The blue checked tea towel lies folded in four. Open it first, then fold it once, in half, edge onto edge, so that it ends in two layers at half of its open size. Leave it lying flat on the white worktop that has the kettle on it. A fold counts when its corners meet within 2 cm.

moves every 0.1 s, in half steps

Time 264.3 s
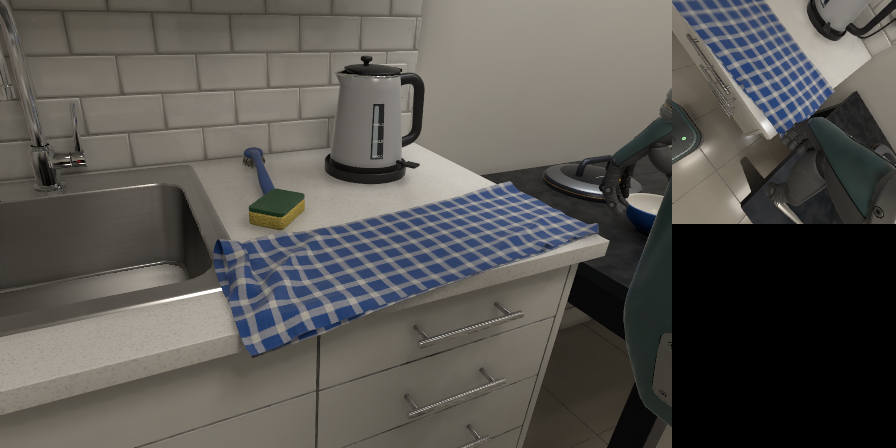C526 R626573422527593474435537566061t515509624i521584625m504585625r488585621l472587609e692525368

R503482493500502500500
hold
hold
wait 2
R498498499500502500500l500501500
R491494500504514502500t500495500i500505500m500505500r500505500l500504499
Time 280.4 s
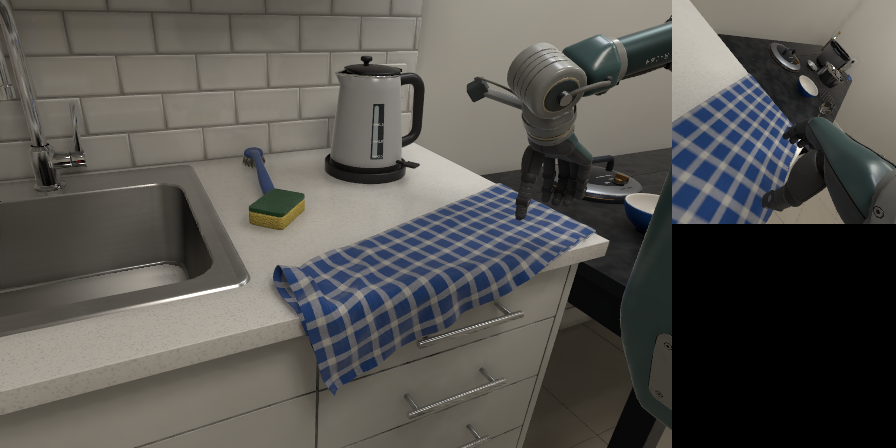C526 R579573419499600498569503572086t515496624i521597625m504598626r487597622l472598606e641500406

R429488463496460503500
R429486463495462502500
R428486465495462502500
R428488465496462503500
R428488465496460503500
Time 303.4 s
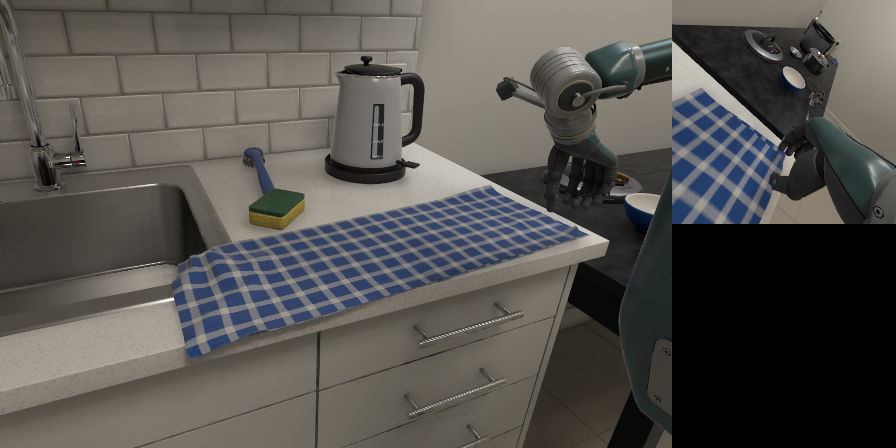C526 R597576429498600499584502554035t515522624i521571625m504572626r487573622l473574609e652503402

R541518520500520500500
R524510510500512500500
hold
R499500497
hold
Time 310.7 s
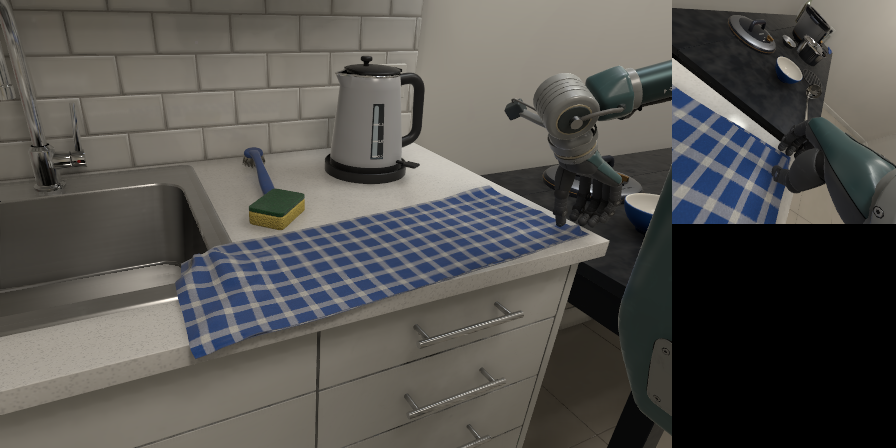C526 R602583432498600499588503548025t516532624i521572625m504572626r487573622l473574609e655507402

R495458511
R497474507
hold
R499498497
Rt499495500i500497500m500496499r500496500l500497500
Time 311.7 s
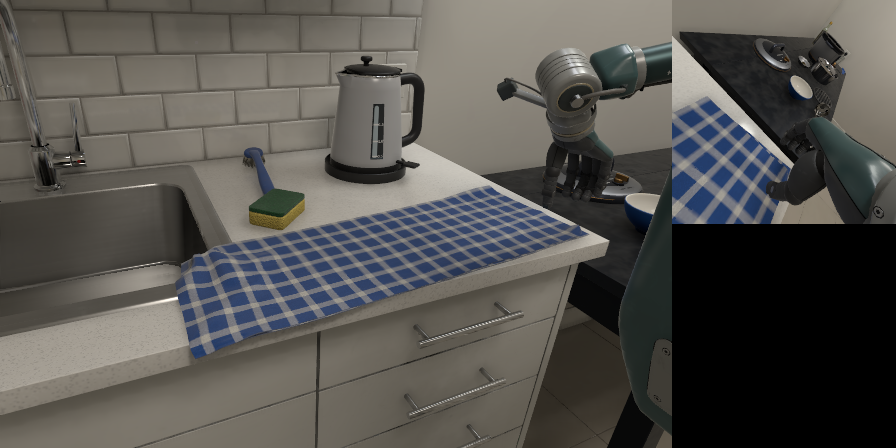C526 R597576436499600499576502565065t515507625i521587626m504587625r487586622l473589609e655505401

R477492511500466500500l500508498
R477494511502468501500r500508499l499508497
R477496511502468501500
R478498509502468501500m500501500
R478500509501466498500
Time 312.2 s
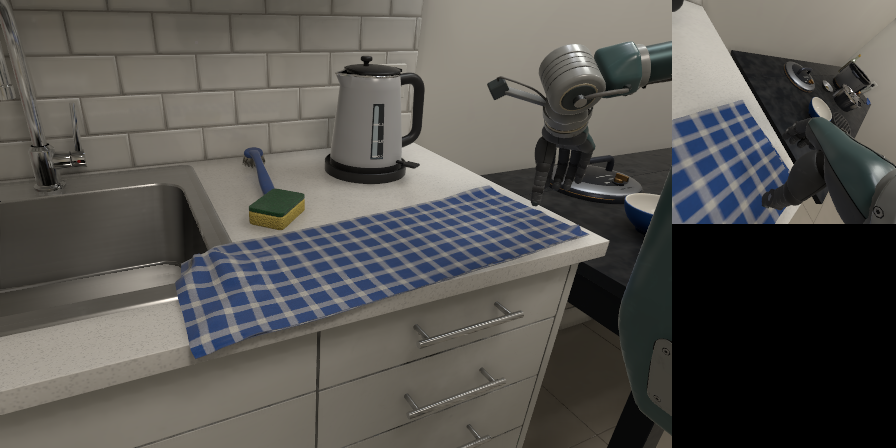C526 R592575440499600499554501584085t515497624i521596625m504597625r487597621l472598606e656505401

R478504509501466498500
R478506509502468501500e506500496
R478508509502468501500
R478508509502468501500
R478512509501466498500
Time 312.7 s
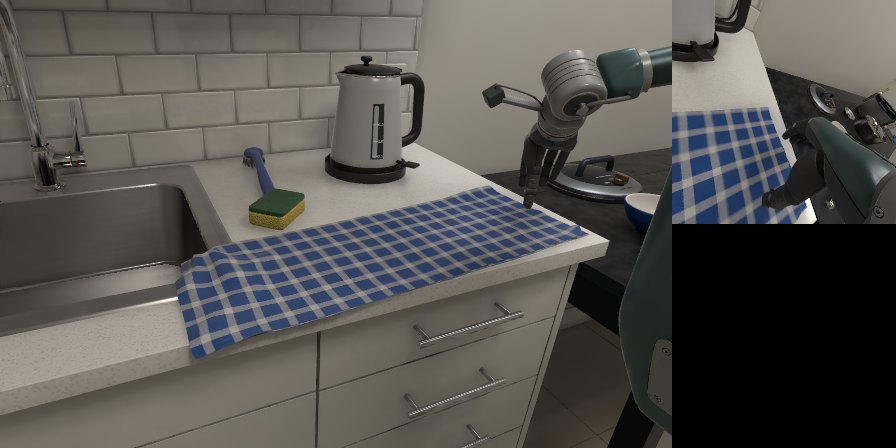C526 R586577443499600500528500596085t515497624i521596625m504597625r487597621l472598606e657505400

R478512509500466500500
R478510509502468501500
R478510509502468501500
R479510507502468501500e512524499
R479510507500468500500e513528500
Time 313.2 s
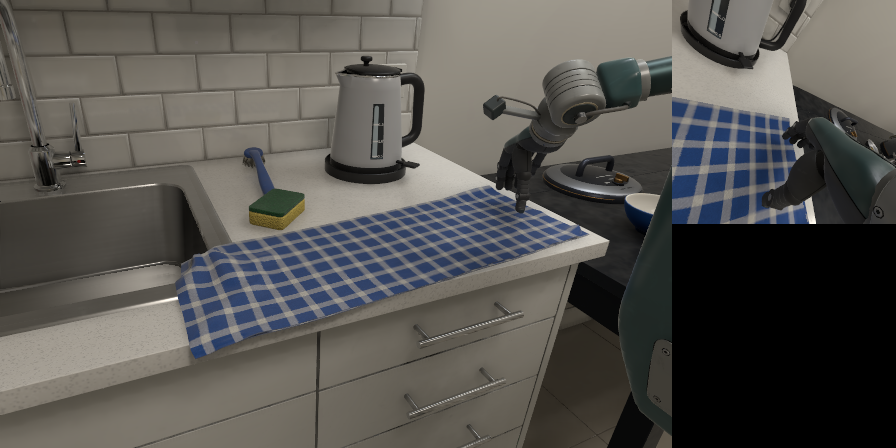C526 R581580446500600500499500600085t515497624i521596625m504597625r487597621l472598606e659508400

R486506506500476500500e509520500
R492502503e504508500
R496500498502498501500e503502499
hold
hold
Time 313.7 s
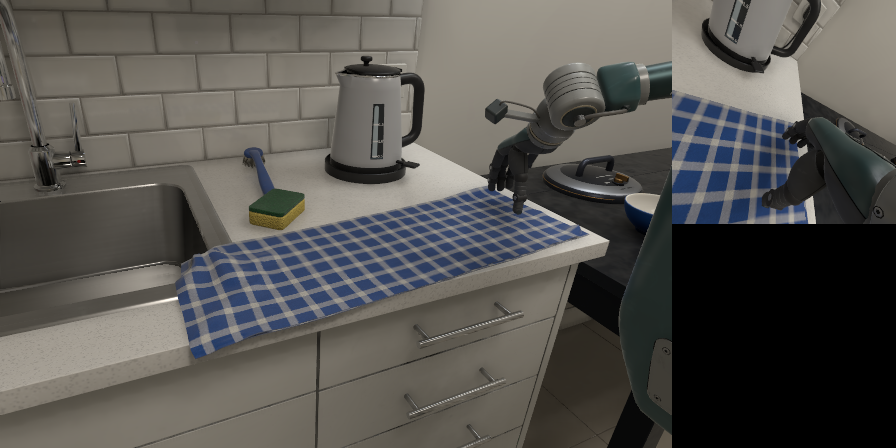C526 R579581447500600501491499600085t515497624i521596625m504597625r487597621l472598606e659510400

R499516497
R499530497
R499526497
hold
R499500497
hold
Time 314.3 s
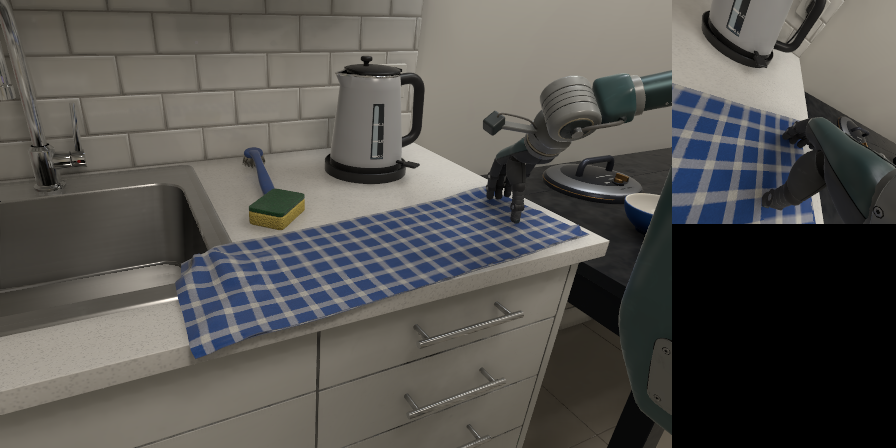C526 R579585447500600501491499600085t515497624i521596625m504597625r487597621l472598606e659512401

hold
R499500497
R499506497
R499510497
R499512497
R499510497
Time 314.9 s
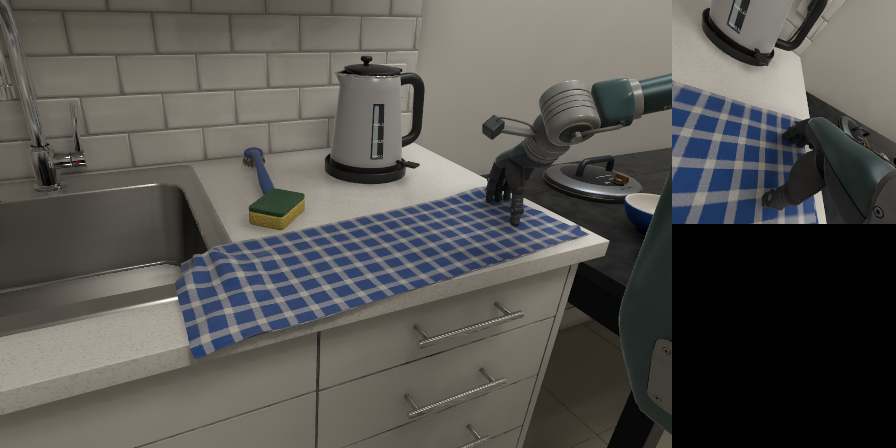C526 R579587447500600501491499600085t515496624i521596625m504597625r487597621l472598606e659513401

R499498497
hold
hold
hold
hold
hold
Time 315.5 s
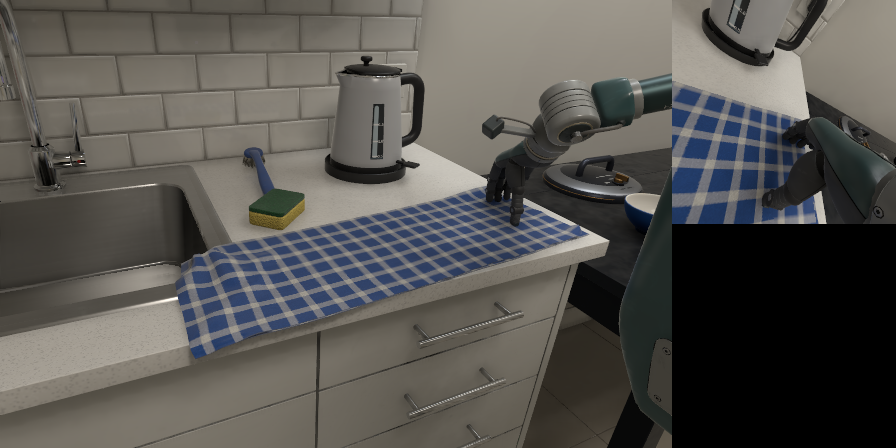C526 R579587447500600501491499600085t515497624i521596625m504597625r487597621l472598606e659513401

hold
R500502496
hold
R499502497
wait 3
R505504498
R518504500500502500500
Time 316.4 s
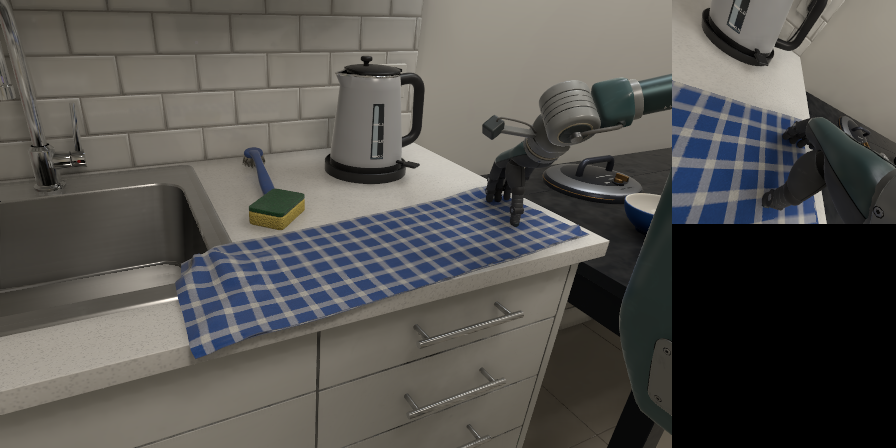C526 R580587447500600501491499600085t515497624i521596625m504597625r487597621l472598606e659513401

R529504501500504500500m500499501
R535504501m500499501
R527504500
R516504499498502499500
hold
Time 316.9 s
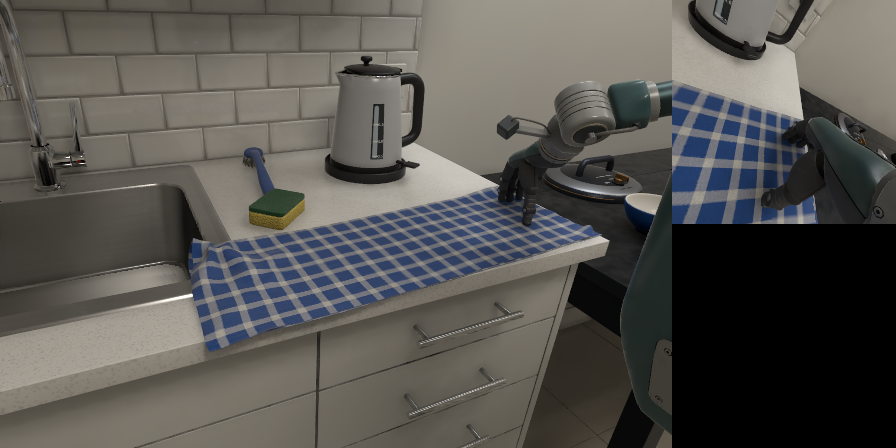C526 R585587448499600501493499600085t516496624i521596625m505597626r487597621l472598606e664514398

R501504498t499501500
hold
Rt499501500
hold
R502504496t499501500m499500500
R510504498500504500500
R518504500500506500500
R524504501498508499500t498501500
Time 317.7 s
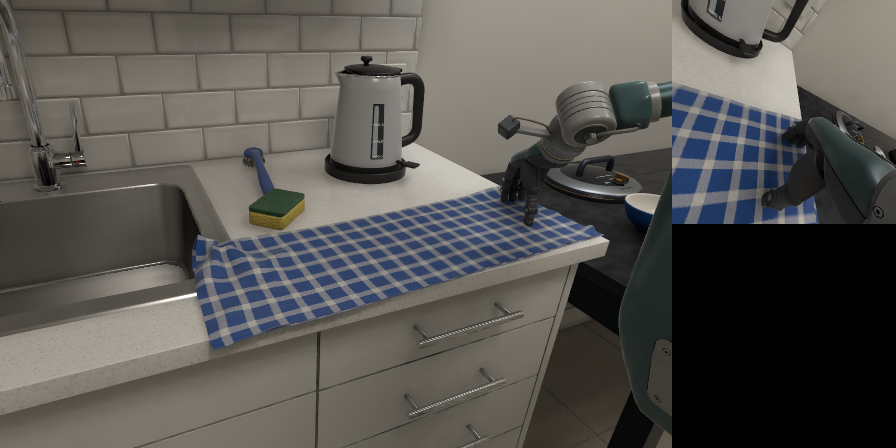C526 R587587448499600502495498600085t515497624i521596625m504596625r487597621l472598606e665515398

R526504501498508499500
R518504500m499501500
R510504498
hold
hold
Rt500500501
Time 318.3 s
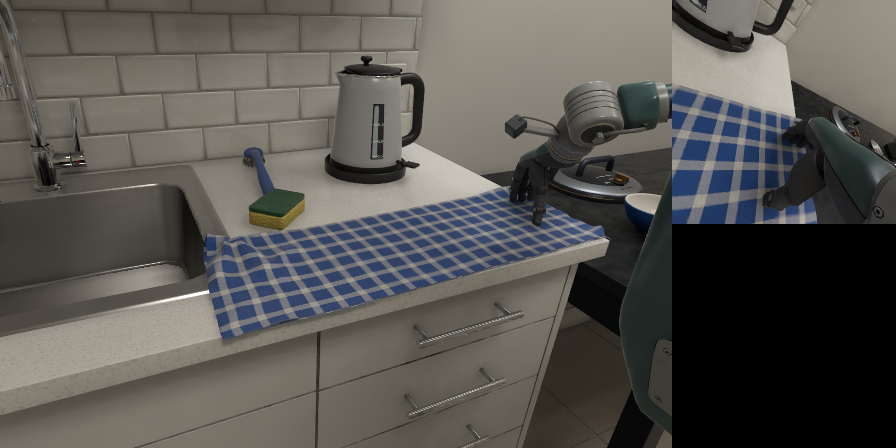C526 R590587448500600501498499600085t514497624i521596625m504597625r487597621l472598606e667515396

R502502496t501500500
R502486496m500500501
R500468496
R483450485500496500500
R461444470500492500500m500499500
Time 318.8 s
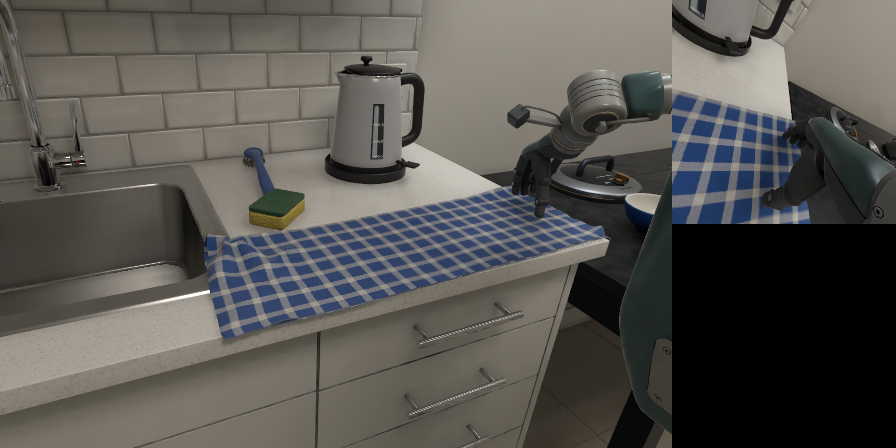C526 R591583448500600501498499600085t515497624i521596625m504597626r487597621l472598606e667514396

R436454453501488498500
R419472443501484498500e456474526
R411484437500480500500e444472528
R409486436500480500500e440472528
R410486434500480500500e433474528
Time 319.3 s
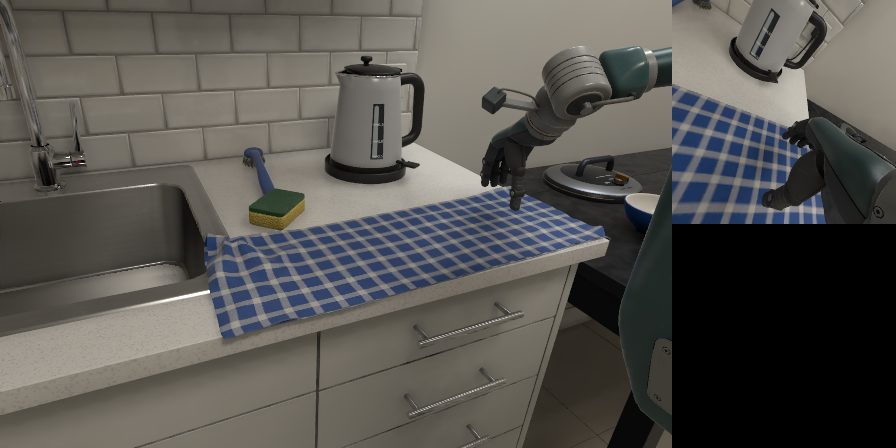C526 R570574435500600501484499599084t515497624i521596625m504597626r487597621l472598606e655507402

R410486434500480500500e425476526
R410486434500480500500
R410486434500480500500
R410490434500482500500
R409492436499482502500
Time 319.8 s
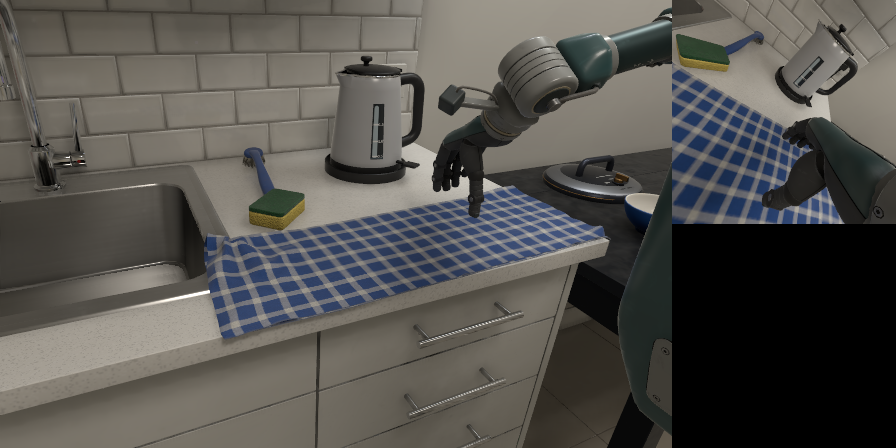C526 R547571419500600501467499594084t515497624i521596625m504597626r487597621l472598606e634501408

R409496436499480502500
R410500434500480500500e409488505
R410502434500480500500e404490500
R407504435500480500500e406496497
R409504436499482502500e408502493
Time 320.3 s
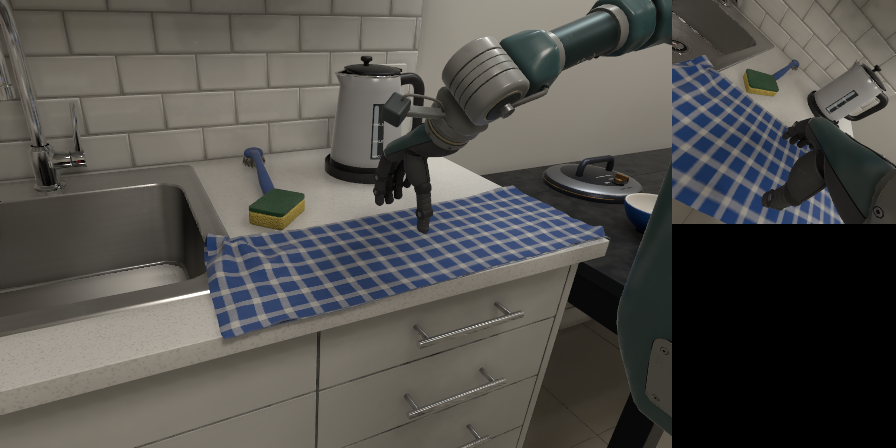C526 R524571403500600501451499587084t515497624i521596625m504597626r487597621l472598606e610499409

R409506436499482502500
R409504436500480500500
R411504437500480500500
R416504439500482500500
R423504443499484502500
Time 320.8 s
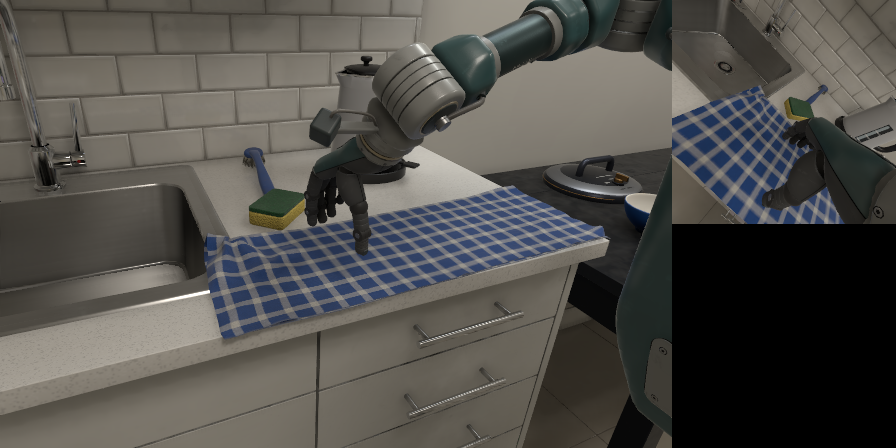C526 R501572388500600501438500578084t515497624i521596625m504597626r487597621l472598606e587500405

R431508451499486502500
R440512460499488502500
R449518468500488500500
R459518475502490501500e462526486
R474514485e478524494
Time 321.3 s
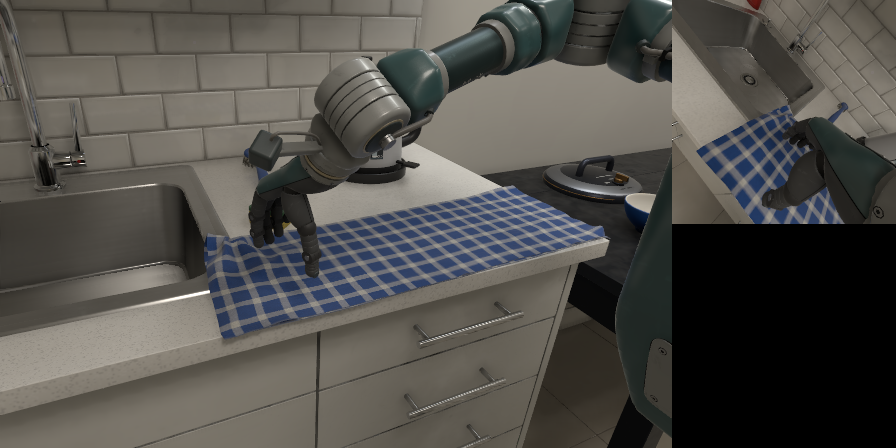C526 R486576379500600501429500571084t515497624i521596625m504597626r487597621l472598606e574505400

R490506493499498502500e493518501
hold
hold
hold
hold
hold
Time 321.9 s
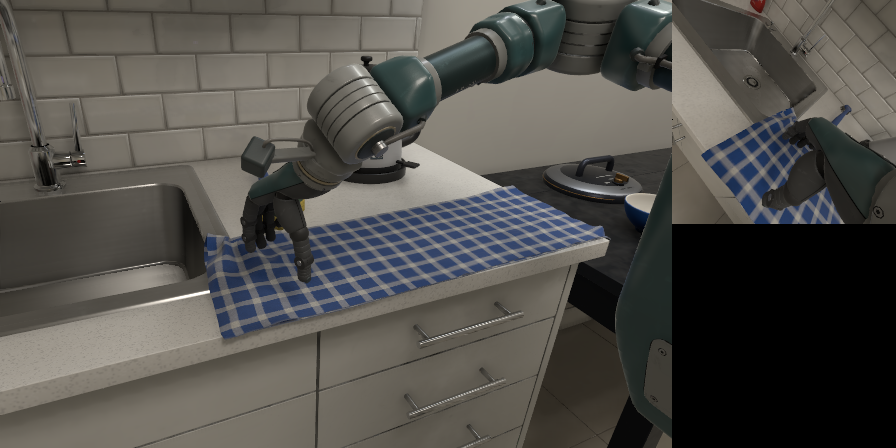C526 R484577379500600500429499570084t515497624i521596625m504597626r487597621l472598606e573507400

hold
R503500499
hold
hold
hold
R490502475e484526497
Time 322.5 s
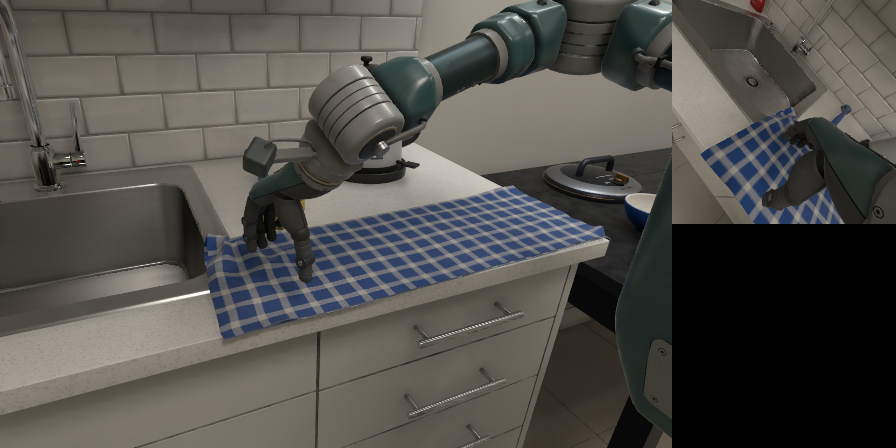C526 R485577379499600500429499570084t515497624i521596625m504597626r487597621l472598606e573507400

R481506453499500497500e470556494
R477510438e460564487
R479512443499500497500e463558484
R484518455e471552486
R490526471e480556490
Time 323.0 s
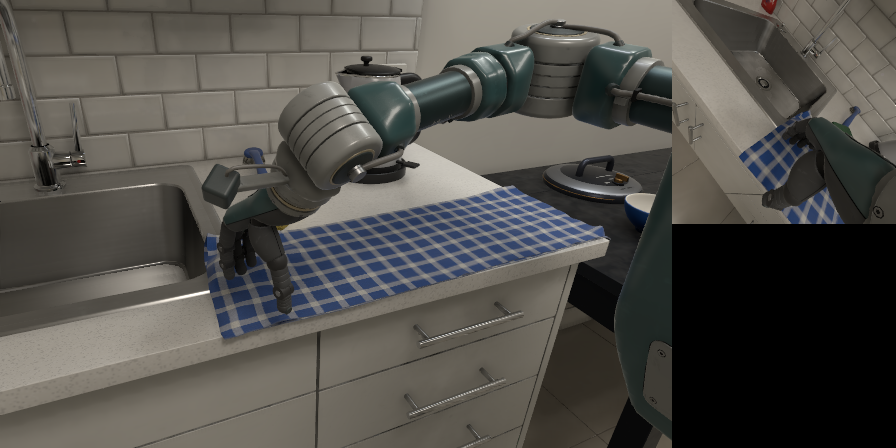C526 R479580366501600499429501570084t515497624i521596625m504597626r487597621l472598606e565520397

R495530482e489550495
R498528490e493542497
R499516493e497524496
hold
R501500498
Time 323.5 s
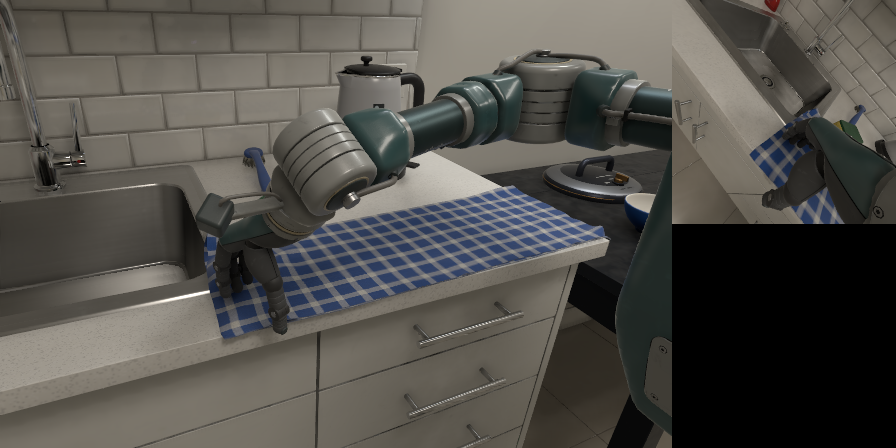C526 R479585364501600500429501570084t515497624i521596625m504597626r487597621l472598606e563528396

hold
hold
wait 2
R501504498e502514501
R501508498e502522501
R501512498e504526502
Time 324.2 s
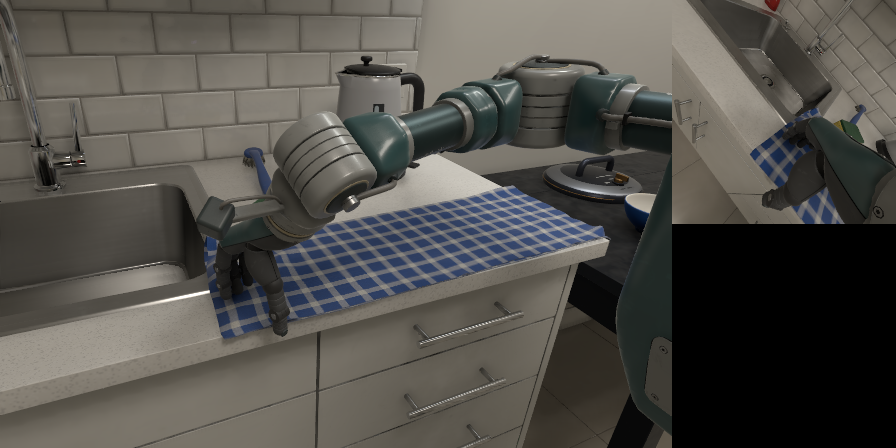C526 R479586364501600499429501570084t515497624i521596625m504597626r487597621l472598606e563530396

R500512500e501528498
R501500498e500502500
Rm501501500e498492499
Ri499501500
hold
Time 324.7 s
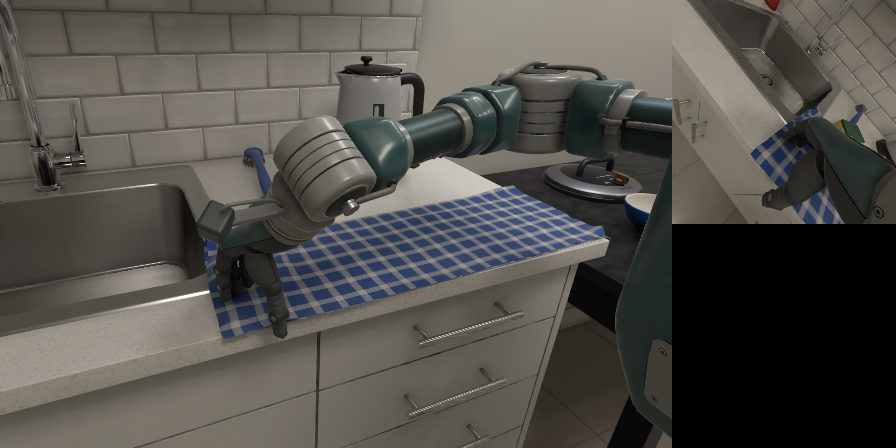C526 R479586364501600500429501570084t515497624i521596625m504597626r487597621l472598606e563531396

hold
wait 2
R496500498i501500500
R491502496498500499500
R487504494m500500499
R486504493
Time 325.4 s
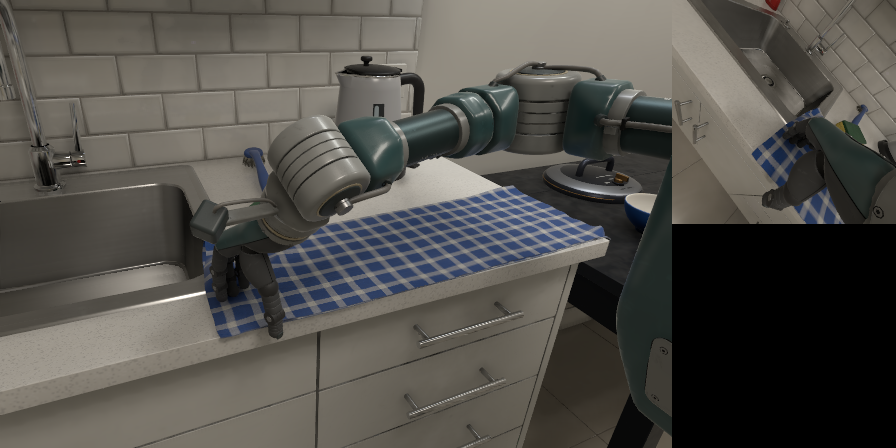C526 R477586364501600499429502570085t515497624i521597625m504597625r487597621l472598606e562532395

R488504497
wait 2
Rm500500501
hold
R499504497
R495504496
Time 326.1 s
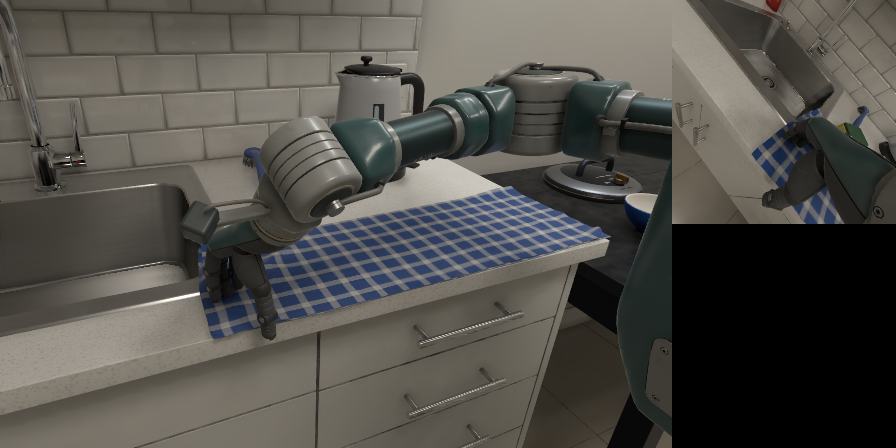C526 R476587364501600499429501570084t515497624i521597625m504596625r487597621l472598606e561532394

R491506496m500501501
R489506495
R491504496
hold
hold
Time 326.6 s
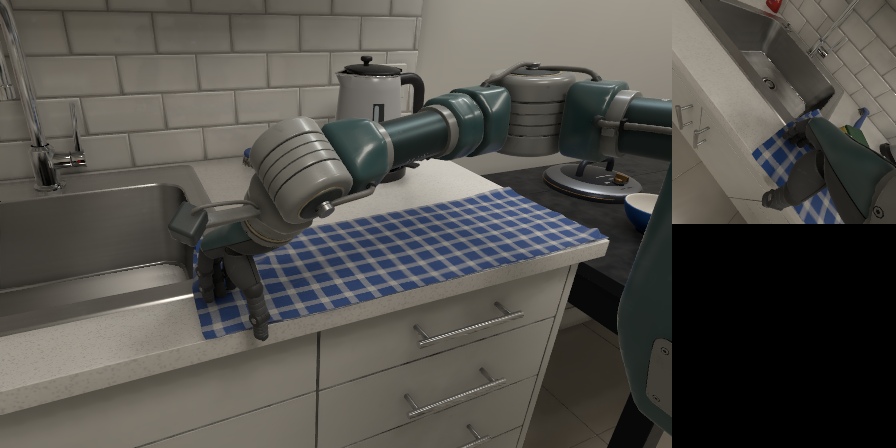C526 R473586363501600500429501570085t515497624i521597625m504596626r487597621l472598606e559531393

hold
R500486496
R502464496
R511438496502500501500m500501500
R527422495503500504500m500500499
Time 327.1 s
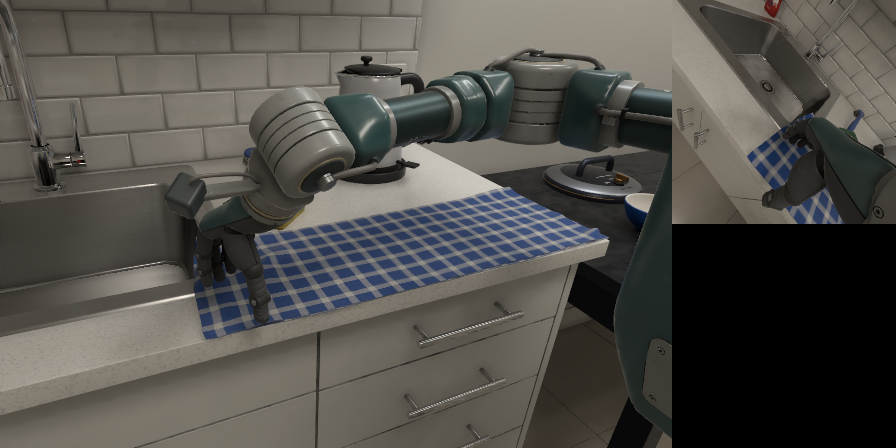C526 R474578363501600500429501570085t515497624i521597625m504598626r487597621l472598606e560528394

R545416491505500507500e527462522
R557418488507500508500e533446523
R562424488509500509500e534426517
R557428488510500507500e535412510
R552436490508500506500e535418506
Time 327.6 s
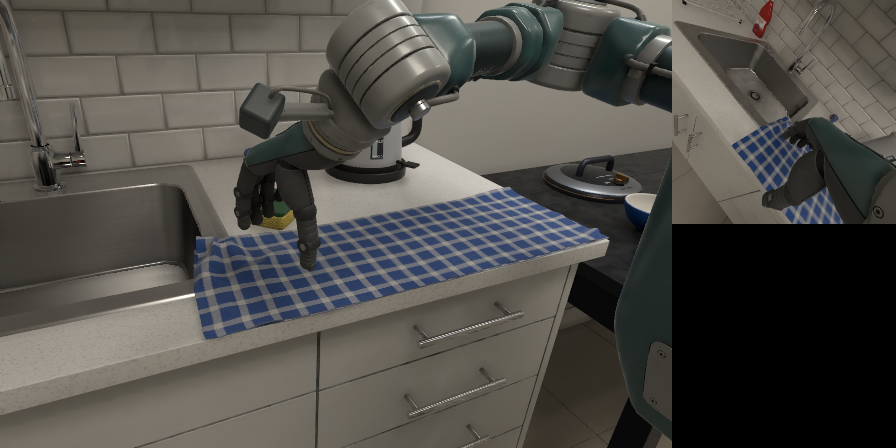C526 R488559360494600507429491570085t515497624i521597625m504597625r487597621l472598606e567512398

R545444491506500505500e535422501
R537454492505500504500e533428496
R530462492505500504500e525448494
R519478494
hold
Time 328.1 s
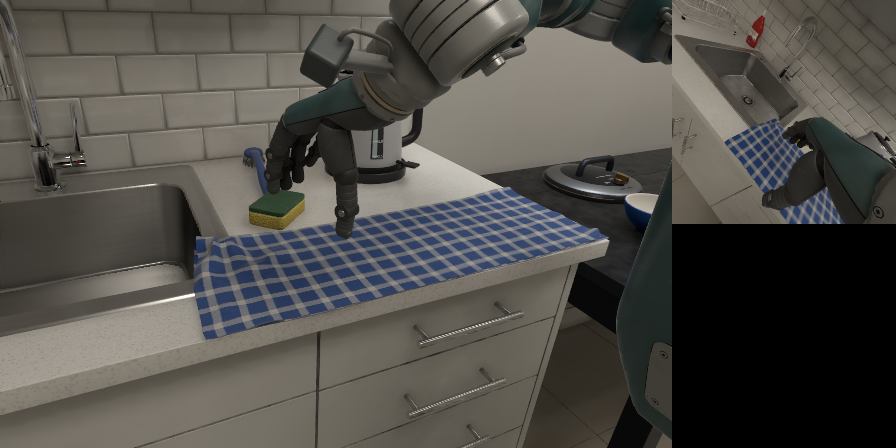C526 R495549359490599510430486570085t515497624i521597625m504597625r487597621l472598606e574497397

hold
hold
hold
hold
hold
